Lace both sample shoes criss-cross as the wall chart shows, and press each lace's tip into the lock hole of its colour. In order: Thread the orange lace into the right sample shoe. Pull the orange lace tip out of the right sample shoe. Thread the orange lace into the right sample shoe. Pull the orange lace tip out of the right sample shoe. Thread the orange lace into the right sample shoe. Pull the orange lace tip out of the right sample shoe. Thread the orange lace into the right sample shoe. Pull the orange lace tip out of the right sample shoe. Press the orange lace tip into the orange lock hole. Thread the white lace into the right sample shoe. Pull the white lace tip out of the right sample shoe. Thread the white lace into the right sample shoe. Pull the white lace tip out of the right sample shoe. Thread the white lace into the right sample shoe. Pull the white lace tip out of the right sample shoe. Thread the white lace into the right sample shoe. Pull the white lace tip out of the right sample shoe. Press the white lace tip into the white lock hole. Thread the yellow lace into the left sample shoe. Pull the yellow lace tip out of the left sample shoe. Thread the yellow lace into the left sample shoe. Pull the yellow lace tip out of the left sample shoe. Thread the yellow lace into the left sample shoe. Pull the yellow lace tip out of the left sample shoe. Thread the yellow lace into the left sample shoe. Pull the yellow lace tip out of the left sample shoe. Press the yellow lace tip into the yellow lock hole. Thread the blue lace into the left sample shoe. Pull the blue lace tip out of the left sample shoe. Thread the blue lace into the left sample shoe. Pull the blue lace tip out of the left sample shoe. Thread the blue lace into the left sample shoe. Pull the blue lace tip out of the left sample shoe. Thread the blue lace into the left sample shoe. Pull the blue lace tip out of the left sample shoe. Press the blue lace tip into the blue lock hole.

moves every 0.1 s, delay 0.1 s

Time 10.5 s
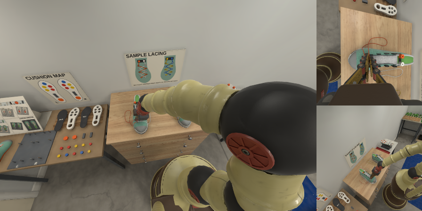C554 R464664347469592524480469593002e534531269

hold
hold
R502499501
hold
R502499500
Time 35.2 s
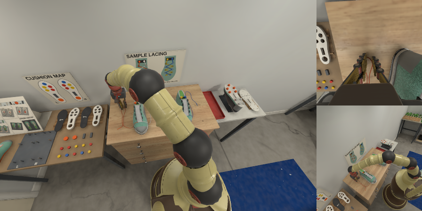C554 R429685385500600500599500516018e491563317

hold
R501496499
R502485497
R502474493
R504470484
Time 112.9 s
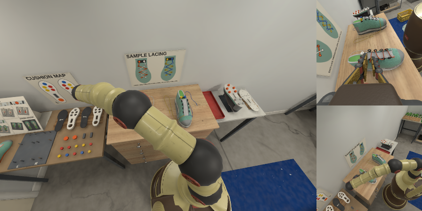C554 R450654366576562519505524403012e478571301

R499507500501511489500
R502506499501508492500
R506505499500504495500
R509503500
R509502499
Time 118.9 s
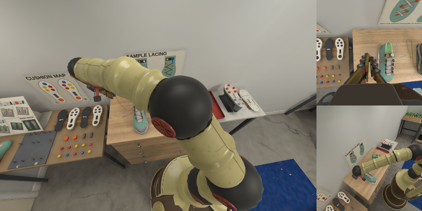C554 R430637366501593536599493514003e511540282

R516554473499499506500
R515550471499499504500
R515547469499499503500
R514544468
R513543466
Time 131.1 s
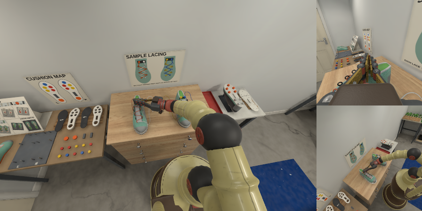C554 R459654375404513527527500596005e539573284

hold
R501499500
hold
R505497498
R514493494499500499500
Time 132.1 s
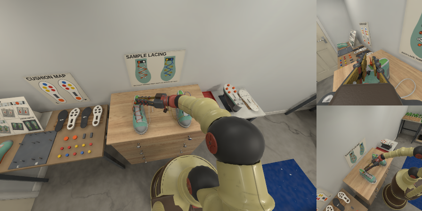C554 R466647373411537525534518592018e541558273

R506481502476509480500
R507483504477511480500
R507486506478512480500
R507489508479514480500
R508492510480515479500
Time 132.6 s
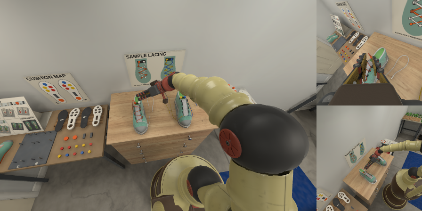C554 R469640374435573518560536571018e539542272

R508495511482516479500
R508496512484517479500
R508497512485518478500
R509499512487519477500
R510505514488519477500
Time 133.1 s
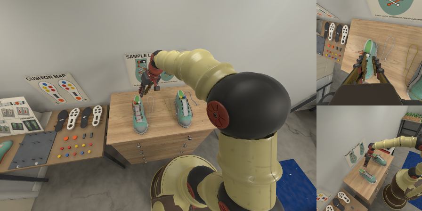C554 R473639380472596508589523539018e532537284

R512515516490519478500
R515527518493516481500
R517540517496510488500
R517548516499505494500
R517550513
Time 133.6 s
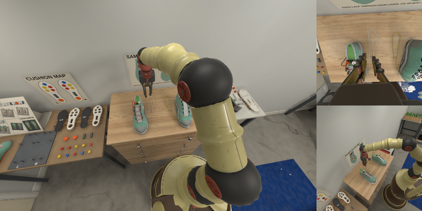C554 R481655389499600499599501516018e523544301

R514547511
R510542507
R505537504
R502530501
R501522499
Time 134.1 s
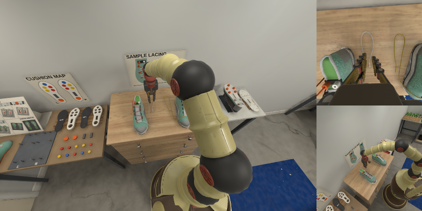C554 R484676393500600500599500515018e521552311

R501512499
R502506499
hold
hold
hold
R502506489500499500500
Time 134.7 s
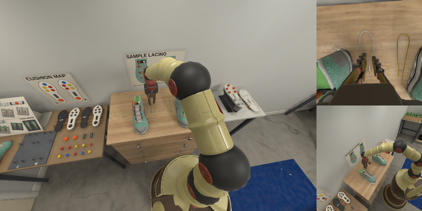C554 R484680393500600500599500515018e521553312

R504513480
R505515478
R504512484
R502510490
R501509496
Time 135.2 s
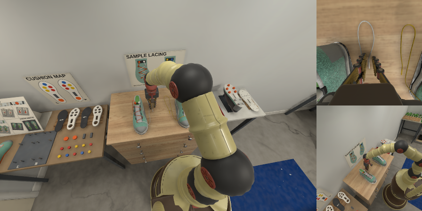C554 R486686385500600501599500516018e520553310

R501505499500499500500
R502503499500499500491
R501503499500500500491
R502503499500500500491
hold
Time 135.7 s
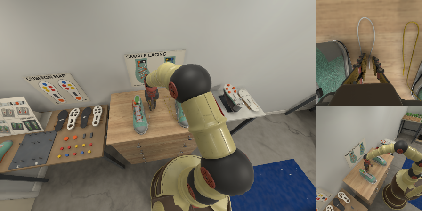C554 R485687385500600500599500517018e520554310

hold
R501503499500500500492
R502502499500500500495
hold
hold
hold
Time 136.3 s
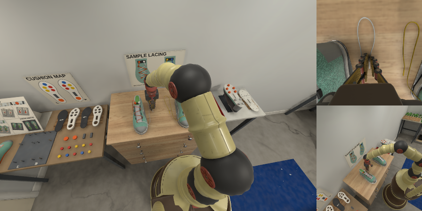C554 R485688385500600500599500517008e520554310

hold
R502502498
hold
hold
hold
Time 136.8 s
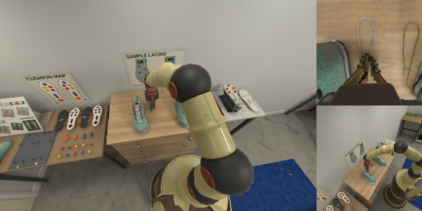C554 R485688385500600500599500517003e520554310

hold
hold
hold
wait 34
R501491498500501500500
R501481496501504500500
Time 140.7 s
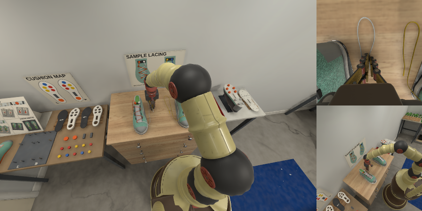C554 R486687385500600500599500516003e520553309

R499475489503514499500
R499476479505524498500
R498478474506530498500
R497480473507532498500
R497482473507533499500
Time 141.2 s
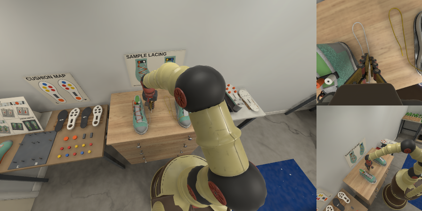C554 R484676375504600508597498476003e523545296

R497482474507534499500
R497482474507534500500
R497483473508533501500
R498484472509533502500
R498485472509533502500
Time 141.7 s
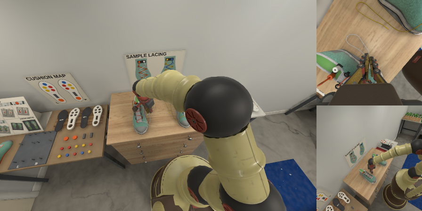C554 R482668362512598519567506426003e526540280

R497485473510533503500
R497486473510533504500
R497486473511532504500
R496487475510530505500
R488493483508523504500
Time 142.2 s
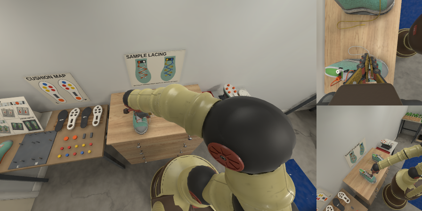C554 R480661349519594529516526405003e531539269

R482501492505516503500
R479506500502508501500
R481506504
R489504504
R496502501
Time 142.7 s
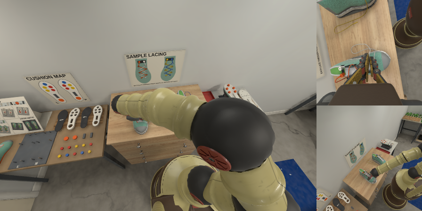C554 R471663347521593530502530405003e526541272

R500499499
hold
hold
hold
hold
hold
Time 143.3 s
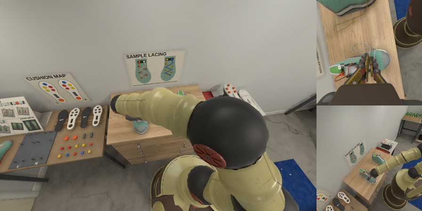C554 R470663348521593530502530405003e525541272

R501499500
hold
hold
hold
hold
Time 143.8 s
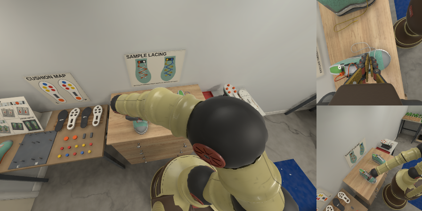C554 R470663348521593530502530405003e525541272

hold
hold
hold
hold
hold
hold
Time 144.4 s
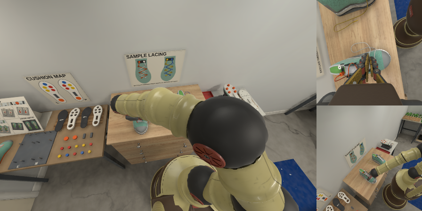C554 R470663348521593530502530405003e525541272

R501501499
R499503499
R498503499
R498501500
R498500500
R497499500
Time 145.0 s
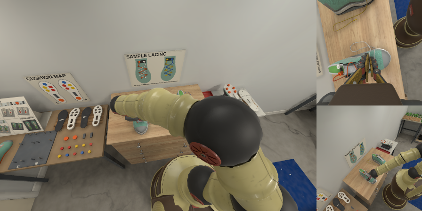C554 R469664348521593530502530405003e524542273

R497499499
R497500499
R497500500
R496500500
R496500500
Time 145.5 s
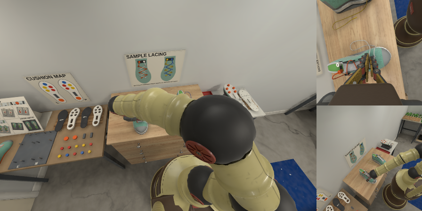C554 R467665348521593530502530405003e522542274

R497500499
R497500499
R497499499
hold
hold
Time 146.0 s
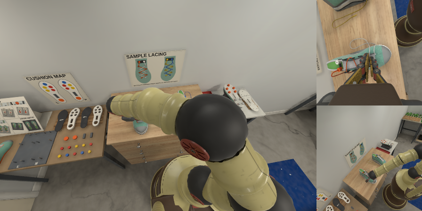C554 R464665348521593530502530405003e520543275

R501499499
hold
hold
hold
hold
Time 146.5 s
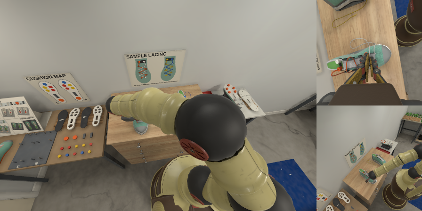C554 R464665348521593530502530405003e520543275

hold
hold
hold
hold
hold
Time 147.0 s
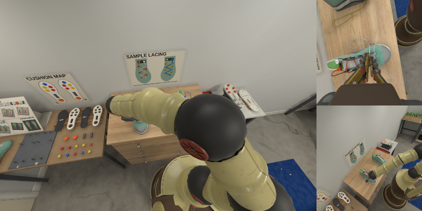C554 R464665348521593530502531405003e520543275

hold
hold
R501499499500500500509
hold
Re492493504
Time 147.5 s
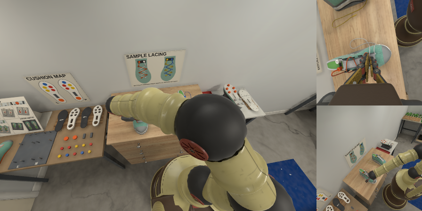C554 R464665348521593530502531405003e520543275

hold
hold
Re495497503
hold
R499491498501500497500
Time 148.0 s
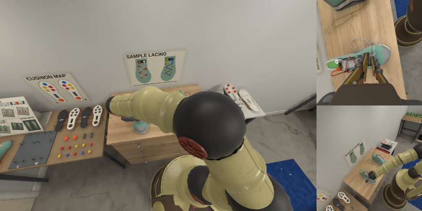C554 R464665348521593530502531405012e519541276

R495484495500500492500
R488484496500500482500e462513512
R484492499500501472500
R484499501500501468500
R486500502500501471500
